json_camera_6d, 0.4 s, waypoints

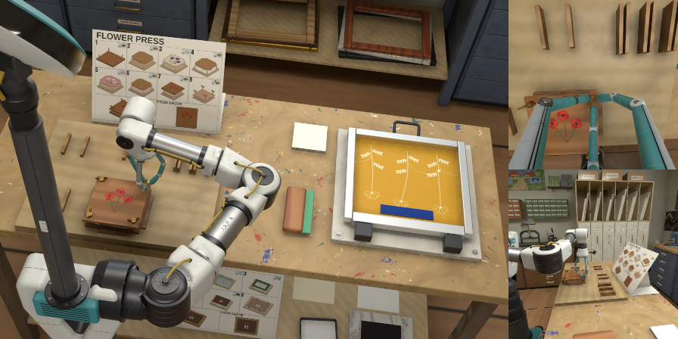R -317 38 2016, -5 62 78, 77 53 -37, 18, tips 0 -15 199, 13 8 200, -13 8 199. Base. Camera 1695, 6 -62 -78
{"arm": {"position": [-0.317, 0.038, 2.016], "rotation": [0.642, -0.579, 0.503, 0.765, 0.527, -0.370], "gripper": 0.018, "thumb": [0.000, -0.015, 0.199], "index": [0.013, 0.008, 0.200], "middle": [-0.013, 0.008, 0.199]}, "base": [0.000, 0.000, 0.000]}

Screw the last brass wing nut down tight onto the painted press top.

{"arm": {"position": [-0.317, 0.042, 2.013], "rotation": [0.990, -0.070, 0.126, 0.133, 0.778, -0.614], "gripper": 0.018, "thumb": [0.000, -0.015, 0.199], "index": [0.013, 0.008, 0.200], "middle": [-0.013, 0.008, 0.199]}, "base": [0.000, 0.000, 0.000]}
